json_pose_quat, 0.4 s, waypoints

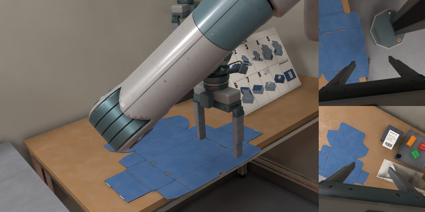R 664 -284 1073, 0 0 -100, 0 -100 0, 128. L 335 102 918, 0 0 -100, -95 30 0, 128. Base. Camera -94 857 1402, 59 -71 -38, -79 -60 -10
{"right": {"position": [0.664, -0.284, 1.073], "rotation": [0.000, 1.000, 0.000, -0.001], "gripper": 0.128}, "left": {"position": [0.335, 0.102, 0.918], "rotation": [0.001, 0.593, -0.805, 0.001], "gripper": 0.128}, "base": [0.000, 0.000, 0.000]}

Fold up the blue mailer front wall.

{"right": {"position": [0.658, -0.276, 1.065], "rotation": [0.000, 1.000, 0.000, 0.000]}, "left": {"position": [0.333, 0.103, 0.916]}, "base": [0.000, 0.001, -0.001]}
